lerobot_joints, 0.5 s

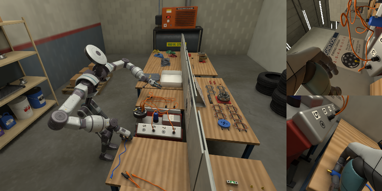R joints 99 91 -112 131 21 -45 77, 493 -421 -2, 1 0 -100, 100 -6 1, 0, tips 24 42 132, 27 71 134, 8 54 83. L joints 89 77 -85 117 -67 -17 102, 749 301 216, 88 -6 -47, -26 78 -57, 35, tips 21 -30 153, 34 -85 154, 10 -86 155. Torso joints 457. Base. Camera 889 -1418 1148, -18 84 -52, 98 18 -4
{"right_j1.pos": 99.4, "right_j2.pos": 90.8, "right_j3.pos": -112.0, "right_j4.pos": 130.8, "right_j5.pos": 20.9, "right_j6.pos": -44.6, "right_j7.pos": 76.7, "right_grip.pos": 0, "right_thumb_x.pos": 24.1, "right_thumb_y.pos": 42.4, "right_thumb_z.pos": 132.2, "right_index_x.pos": 27.2, "right_index_y.pos": 70.9, "right_index_z.pos": 134.0, "right_middle_x.pos": 8.5, "right_middle_y.pos": 54.4, "right_middle_z.pos": 82.6, "left_j1.pos": 88.5, "left_j2.pos": 77.3, "left_j3.pos": -84.7, "left_j4.pos": 116.9, "left_j5.pos": -67.4, "left_j6.pos": -17.4, "left_j7.pos": 102.0, "left_grip.pos": 29, "left_thumb_x.pos": 21.4, "left_thumb_y.pos": -30.3, "left_thumb_z.pos": 153.3, "left_index_x.pos": 33.9, "left_index_y.pos": -85.1, "left_index_z.pos": 154.4, "left_middle_x.pos": 9.5, "left_middle_y.pos": -85.9, "left_middle_z.pos": 154.6, "t1.pos": 457.3, "forward.pos": 0.0, "left.pos": 0.0, "turn_left.pos": 0.0}

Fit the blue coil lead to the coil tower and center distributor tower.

{"right_j1.pos": 100.3, "right_j2.pos": 92.7, "right_j3.pos": -109.5, "right_j4.pos": 132.7, "right_j5.pos": 25.5, "right_j6.pos": -46.1, "right_j7.pos": 72.7, "right_grip.pos": 0, "right_thumb_x.pos": 26.0, "right_thumb_y.pos": 54.1, "right_thumb_z.pos": 127.2, "right_index_x.pos": 29.2, "right_index_y.pos": 59.3, "right_index_z.pos": 128.8, "right_middle_x.pos": 8.5, "right_middle_y.pos": 55.4, "right_middle_z.pos": 78.4, "left_j1.pos": 88.5, "left_j2.pos": 77.3, "left_j3.pos": -84.7, "left_j4.pos": 116.9, "left_j5.pos": -67.4, "left_j6.pos": -17.4, "left_j7.pos": 102.0, "left_grip.pos": 29, "left_thumb_x.pos": 21.4, "left_thumb_y.pos": -30.4, "left_thumb_z.pos": 153.3, "left_index_x.pos": 33.8, "left_index_y.pos": -85.9, "left_index_z.pos": 154.3, "left_middle_x.pos": 9.6, "left_middle_y.pos": -85.9, "left_middle_z.pos": 154.6, "t1.pos": 457.3, "forward.pos": -0.1, "left.pos": -0.1, "turn_left.pos": 0.0}
